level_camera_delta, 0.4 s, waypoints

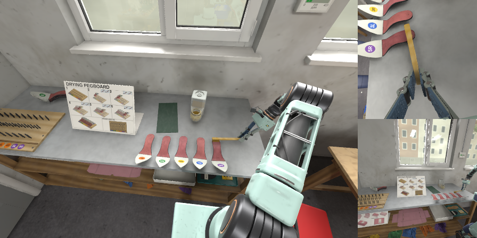R 370 718 483, -52 83 -18, 1 22 98, 13. Base. Head 6 49. Camera 759, 0 75 66, 100 0 0

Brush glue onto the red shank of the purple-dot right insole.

R500497503512500499496 B500500500 E499500
